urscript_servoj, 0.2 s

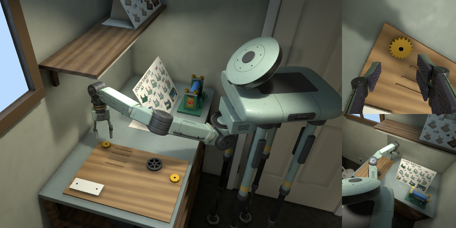R joints -17 118 101 63 69 104 41, 815 -111 92, -3 22 -97, -99 -10 0, 56. Torso joints 587. Base. Camera 653 1026 1082, -13 -78 -61, -99 14 3
servoj([-0.2990, 2.0624, 1.7600, 1.0972, 1.1989, 1.8127, 0.7236])
rq_move(135)
set_torso([0.587])
set_base([0.000, 0.000, 0.0000])

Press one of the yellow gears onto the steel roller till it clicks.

servoj([-0.2382, 2.0526, 1.8049, 1.0357, 1.2007, 1.8627, 0.6191])
set_base([0.000, 0.000, -0.0002])
